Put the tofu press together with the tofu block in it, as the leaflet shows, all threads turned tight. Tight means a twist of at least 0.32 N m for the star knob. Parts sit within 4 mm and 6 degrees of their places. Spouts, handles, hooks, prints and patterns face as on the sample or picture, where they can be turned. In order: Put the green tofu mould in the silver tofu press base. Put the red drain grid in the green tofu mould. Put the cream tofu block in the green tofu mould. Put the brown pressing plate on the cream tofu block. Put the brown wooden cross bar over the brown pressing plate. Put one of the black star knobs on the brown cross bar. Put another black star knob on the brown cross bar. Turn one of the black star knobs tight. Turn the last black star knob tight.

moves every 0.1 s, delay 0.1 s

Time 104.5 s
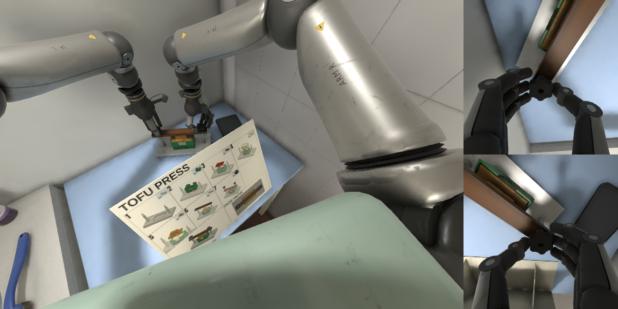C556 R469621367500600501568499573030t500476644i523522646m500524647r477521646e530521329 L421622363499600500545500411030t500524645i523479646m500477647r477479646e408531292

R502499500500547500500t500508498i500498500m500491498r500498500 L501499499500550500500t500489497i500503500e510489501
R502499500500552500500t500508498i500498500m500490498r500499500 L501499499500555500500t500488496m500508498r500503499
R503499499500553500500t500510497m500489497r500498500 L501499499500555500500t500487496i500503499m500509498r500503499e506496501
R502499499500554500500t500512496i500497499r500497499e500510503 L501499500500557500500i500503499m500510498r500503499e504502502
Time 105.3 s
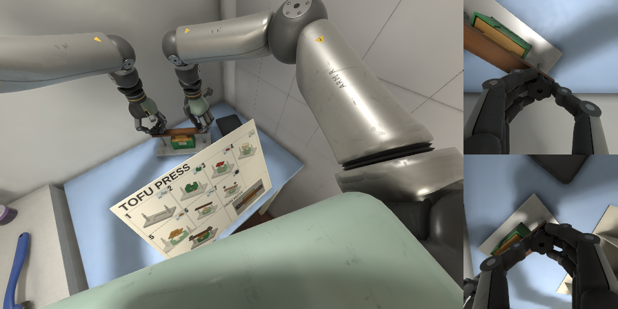C556 R469621368500600500574500433027t500478644i523515645m500523647r477515645e532528332 L420621363499600499409499458028t500522644i523486645m500476647r477484645e411526291

R502499498500553500500t500506499i500503501m500493499r500503501e496500499 L502499499500556500500t500497499i500497501m500505499r500497501e503504503
R502499498500553500500t500504500i500503501m500494499r500503501e496501499 L503499499500556500500t500498500i500497501r500497501e505502503
R502499497500553500500t500503500i500503501m500495499r500503501e496503500 L503499499500556500500t500499500m500504499e505502503
R502500498500553500500t500502500r500503501e496503500 L502499499500556499500i500498500r500498500e504504503
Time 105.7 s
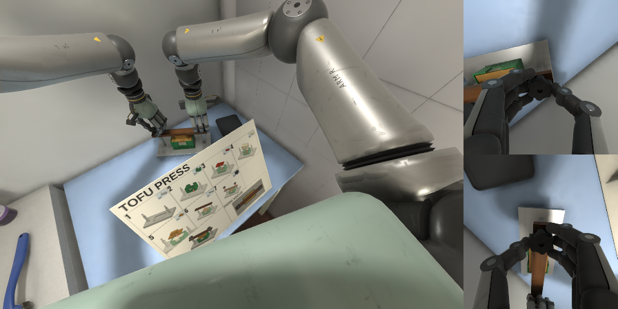C556 R469621368500600500506500400029t500477645i523518646m500523647r477517646e533528332 L420621363499600499407499538029t500523645i523482646m500477647r477481646e411526291

R501500498500554500500t500502499i500502500m500496499e496502499 L502499499500556499500i500498500r500498500e503505503
R501500498500553500500i500502500r500502500e496502499 L502499498500555500500t500498499e503505503
R501500498500554500500t500502499e495501499 L502499498500556500500
R501500498500554500500m500497499 L502500498500556500500t500496499i500501500m500504499r500501500e504502503
